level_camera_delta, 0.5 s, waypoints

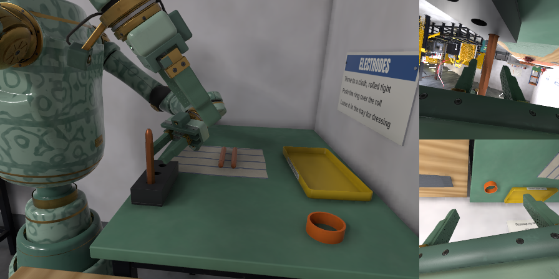R -17 69 378, 55 82 19, -32 0 95, 110. L -109 223 589, -55 40 -73, 80 0 -60, 41. Base. Camera 1184, 1 30 95, 100 -3 0

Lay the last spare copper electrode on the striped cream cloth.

R500500500 L484514479495499504459
